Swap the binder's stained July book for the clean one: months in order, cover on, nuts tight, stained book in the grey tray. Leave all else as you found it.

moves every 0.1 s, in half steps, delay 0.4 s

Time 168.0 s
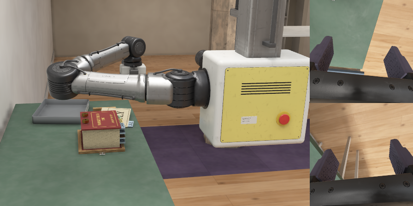C518 R554643687500600500599500517094e635605692 L481624647500600500599500517094e428596587

hold
R500496500 L500496500
R500484500e500484500 L500484500e500484500
R500468500e500466500 L500468500e500466500
R499452502e500454500 L500454500e500454500
R500446500e500450500 L500446500e501452503
R500444500e500448500 L500444500e501450503
R500448500e500450500 L500448500e499450502
R500450500e500452500 L500450500e500452500
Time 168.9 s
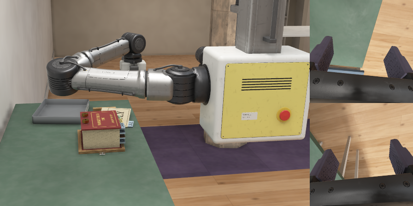C518 R554638687500600500599500517094e635601692 L481619647500600500599500517094e428593587

R500456500e500454500 L500454500e500454500
R500456500e500454500 L500456500e500454500
R500460500e500456500 L500460500e500454500
R500468500e500462500 L500468500e499458497
R500484500 L500484500e499476497
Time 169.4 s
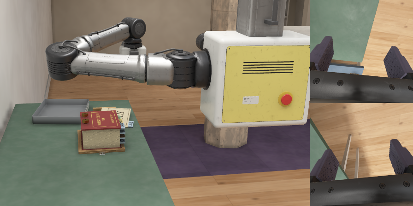C518 R554624687500600500599500517094e635588692 L481605646500600500599500517094e428580588

Le499492497
hold
hold
hold
R500498500
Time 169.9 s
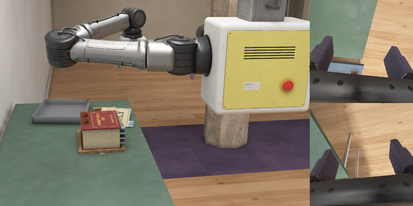C518 R553617687500600500599500517094e635578692 L481598647500600500599500517094e428569587

B501500502
B503500507
B506500514
L499498502 B509500522
B512500529
B515500535
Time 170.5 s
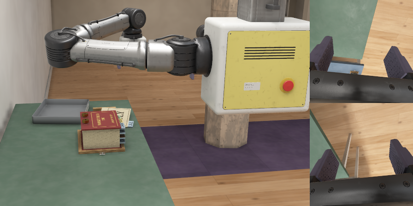C518 R553617687500600500598500517094e635578692 L480598646500600500598500517094e428569587

B518499541
B521498547
B525498553
B528497559
B531495564
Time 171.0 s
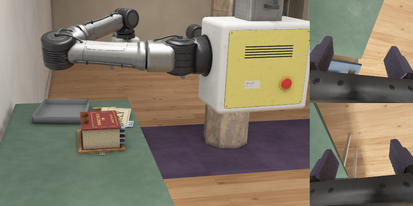C518 R542617690500600500596500527094e624578701 L473597642500600500596500527094e426569579

B534492569
B537490573
B539488576
B540484580
B541481583
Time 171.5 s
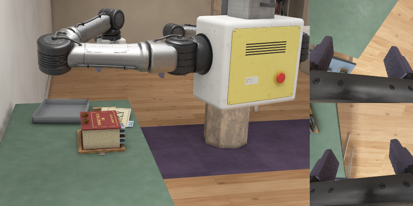C518 R518617693500600500589500546094e597578720 L461597633500600500589500546094e428569562

B542478585
B542475586
B541471588
B540468589
B538466589
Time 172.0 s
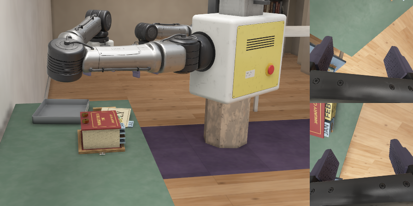C518 R492617695500600500574500567094e558578742 L452597622500600500574500567094e439569543

B535464588
B532463587
B529462585
B525462583
B521462581
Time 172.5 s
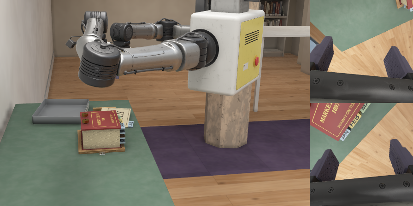C518 R465617691500600500547500588094e515578757 L452597608500600500547500588094e464569531

B518463578
B515465574
B512467569
B509470565
B507473560
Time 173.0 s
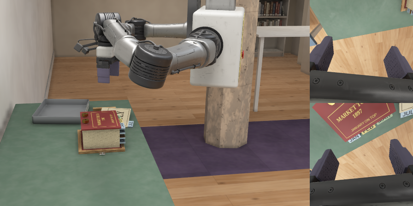C518 R452617681500600500518500598094e478578760 L465597599500600500518500598094e499569528

B505476554
B503479548
B502482542
B501485536
B500488530
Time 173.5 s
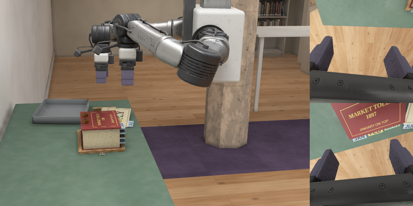C518 R449617671500600500494500600094e455578753 L481597594500600500494500600094e531569534

B500491523
B500493516
B500496509
hold
hold
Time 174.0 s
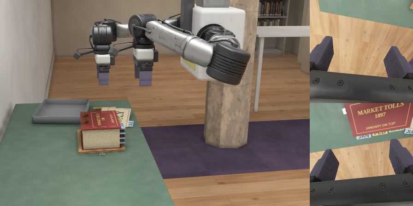C518 R450617664500600500481500598094e444578746 L493597593500600500481500598094e552569540

hold
hold
hold
R497504510500504500500 L493506508500504500466
R493508521500510500500 L485512519500510500500
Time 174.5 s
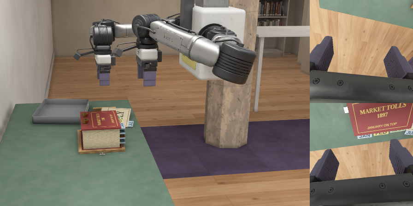C518 R451617663500600500478500598094e442578744 L495597592500600500478500598094e556569542

R487514543500520500500 L470524538500522500500
R482520561500528500500 L455534553500530500500
R476526576500534500500 L446540564500536500500
R474528584500538500500 L441544568500538500500
R475528587500538500500 L440546570502540501500
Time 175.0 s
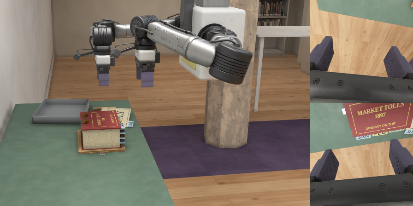C518 R450618666500600500483500599094e442579746 L493599595500600500483500599094e554570542

R476530585500538500500 L441546573502540501500
R476530585500538500500e520510582 L442544571500540500500e407518540
R474530584500540500500e523506582 L440544570499540502500e410518546
R473528586501540498500 L440546570499540502500e416524547
R476530585501538498500 L441546573500540500500e417526554
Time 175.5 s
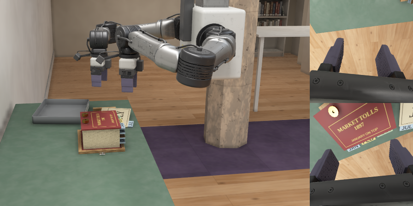C518 R444624686500600500515500599094e444583766 L478610612501600500517500599060e530574547

R476528585500538500500 L442544571500540500500e421522559
R475530587500538500500 L440546570502540501500
R473528586500538500500 L440544570502540501500
R474528584502540501500 L440546570500540500500
R476530585502540501500 L439546572500540500500
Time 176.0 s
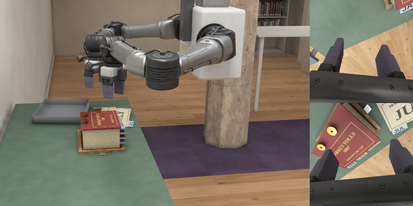C518 R437632708500600500548500588094e450586787 L463622630500600499551500586060e507580559

R476530585500538500500 L442546571502540501500
R477528579500536500500 L442544571501540503500
R480522569500532500500e531492538 L441544568499540502500
R483516550500522500500e522492526 L443542565499538502500
R489510533500514500500 L449538559502534501500
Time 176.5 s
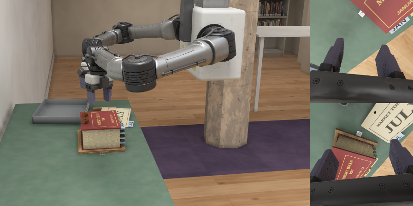C518 R430640731500600500576500565094e461588804 L447634649501600500578499562060e490586576

R497506514 L462528543502524501500
R500502504 L476518526500516500500
hold
L496502503
hold
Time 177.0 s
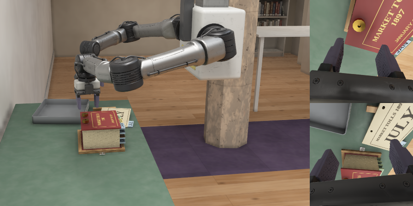C518 R426644744501600500588500548094e468588814 L434644665500600500594500535060e478592596

hold
L501502498500504500482
L499506497500508500500
L499514497500516500500
L500522500500524500500
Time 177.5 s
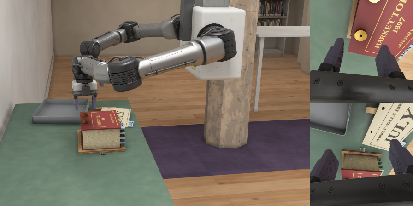C518 R426645745501600500588500547094e468588814 L431646668500600500596500529060e476593601

L500528500500532500500
L500530500501534503500e500502500
L499530497501536503500e500502500
L499530497500534500500e500508504
L501530498500528500500
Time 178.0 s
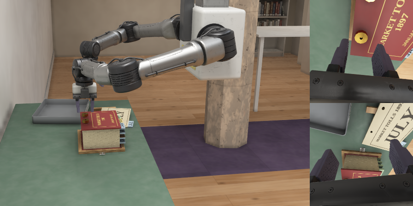C518 R426645745501600500588500548094e468588814 L431650668500600500599500515042e477594601

L500528500500522500500
L500522500500516500500
L500518500500510500460
L500512500500506500460
L500506500500502500460
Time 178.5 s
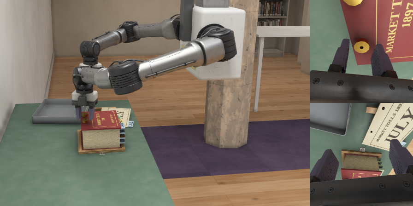C518 R426645745500600500588500548094e468588814 L431658667500600500599501486042e477596601

L500500500
hold
hold
hold
L500500500500500500461
hold
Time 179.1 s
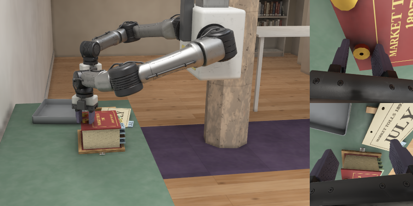C518 R426645745501600500588500548094e468588814 L431661667500600500598500479042e477598602

hold
L500500500500458500500
L500500500500416500500
L500500500500396500500
L500500500500394500500
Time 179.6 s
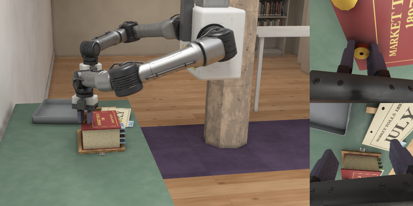C518 R426645745501600500588500548094e468588814 L431661667500600500598500479025e477598602

L498500499500394500500e504512500
L498500499500394500500
L498500499500394500500
L498500499502394501500
L498500499502396501500e506516501
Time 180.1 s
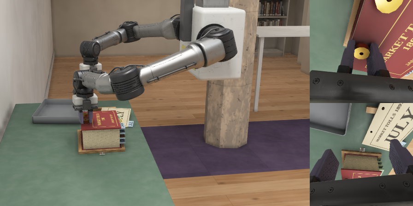C518 R426645745501600500588500548094e468588814 L431661667500600500590500543025e478601602

L498500499500396500500
L498500499500396500500
L497500498502394501500
L497500498502394501500e508520502
L497500496502396501500
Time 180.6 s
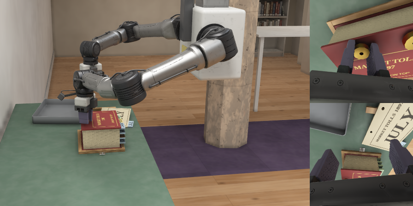C518 R426645745501600500588500547094e468588814 L431661667500600500518500598025e480606602

L497500496502396501500
L497500496502394501500
L497500496502394501500e509522505
L497500496502396501500
L499500497500396500500
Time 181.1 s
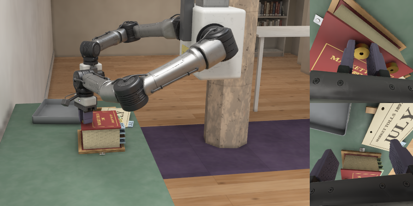C518 R427645745501600500588499547094e468588814 L431661668500600500438500579025e482611604

L499498497500402500510e510522508
L499500497500436500508
L499500497500474500500
hold
hold
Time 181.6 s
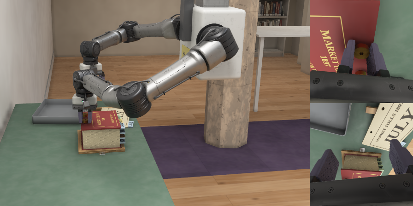C518 R426645745501600500588500547094e468588814 L431661668500600500401500488025e484617606

hold
L502500501500508500500
L500500500500546500500
L500500500500588500500
L498498499500610500500e488470489
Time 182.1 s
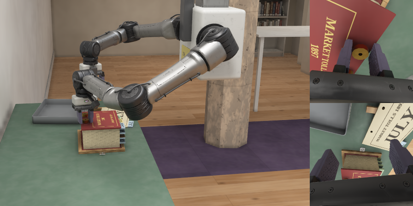C518 R426645745500600500588500548094e468588814 L431661667500600500408500460033e485619606

L500500500500614500500
L500500500500614500500
L502500501500614500500e490472490
L500498500500616500500
L498500499500616500500
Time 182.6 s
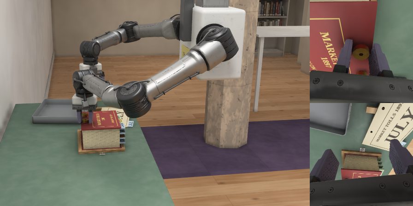C518 R426645745500600500588500548094e468588814 L431661667500600500401500511033e483616605

L500500500500614500500
L500500500500614500500e491474495
L500500500500614500500
L500500500500616500500
L500500500500616500500
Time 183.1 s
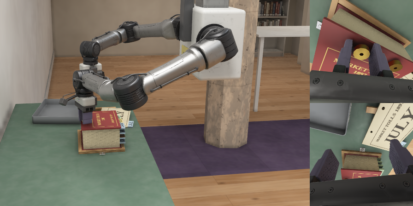C518 R426645745500600500588500548094e468588814 L431661667500600500458500591033e481609603

L500500500500614500500e491476500
L500500500500614500500
L500500500500614500500
L502500501500614500500
L502500501500616500500
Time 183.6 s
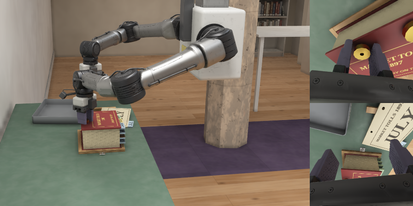C518 R426645745500600500588500548094e468588814 L431661667500600500556500583033e479604602

L500500500499616502500e492478502
L498500499499614502500
L500500500500614500500
L500500500500614500500
L500500500500614500500
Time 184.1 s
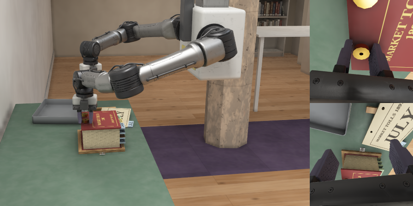C518 R426645745501600500588500547094e468588814 L431661667500600500600500495033e478599602

L500500500500616500500e494482503
L500500500500616500500
L498500499499614502500
L500500500500612500500
L500500500500604500467
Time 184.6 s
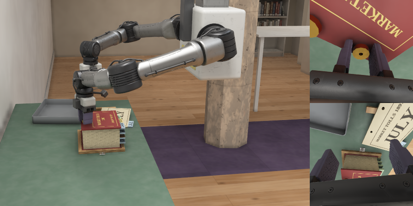C518 R426645745501600500588500548094e468588814 L431661667500600500548500412033e476595602

L500500500500568500500
L500500500500530500500
hold
hold
hold
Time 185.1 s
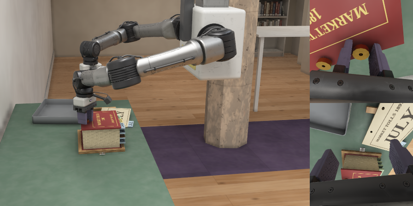C518 R426645745501600500588500548094e468588814 L431661667500600500451500413033e475592602

hold
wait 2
L498500499500454500500e501498498
L498500499500408500500
L498500499500386500500
L498500499500386500500e503510499
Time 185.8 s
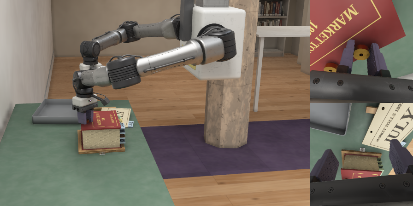C518 R426645745501600500588500547094e468588814 L431661667500600500440500420026e475592603

L498500499500386500500
L498500499500384500500
L498500499500384500500
L499498497500386500500e504510497
L499498497500386500500
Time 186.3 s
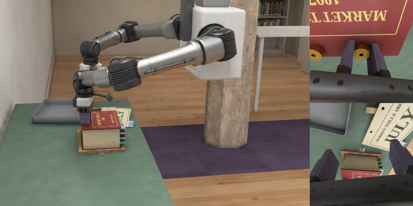C518 R426645745501600500588500547094e468588814 L431661667500600500508500400026e476593602

L499498497500386500500
L499498497500384500500e505516498
L499498497500384500500
L499498497500386500500e505514498
L499498497502386501500
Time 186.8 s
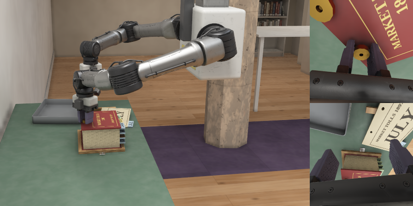C518 R426645745501600500588500547094e468588814 L431661668500600500589500455026e477597602

L499498497502384501500
L499498497500384500500e504514500
L499498497501386498500
L501498498500386500500
L501498498500386500500
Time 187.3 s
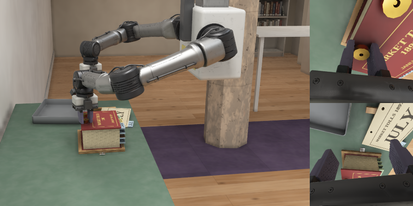C518 R426645745501600500588500548094e468588814 L431661668500600500585500553026e478601602

L501498498501386498500e508518502
L501498498500384500500
L501498498500384500500
L501498498502386501500
L500498500502386501500e507520504
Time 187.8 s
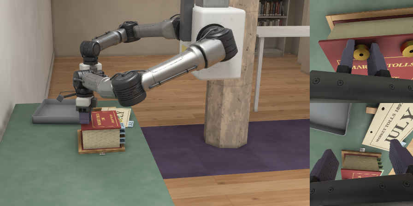C518 R426645745500600500588500548094e468588814 L431661667499600500498500600026e480607602

L500498500502384501500
L500498500502386501500
L500498500502386501500
L498498499502392501510e510524508
L498498499500430500506
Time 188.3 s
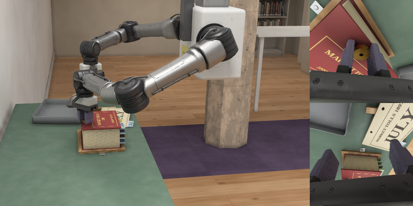C518 R426645745501600500588500547094e468588814 L431661667500600500419500558026e482612604

L498498499500472500500
hold
L500500500502508501500
L502502501500546500500
L502500501500588500500
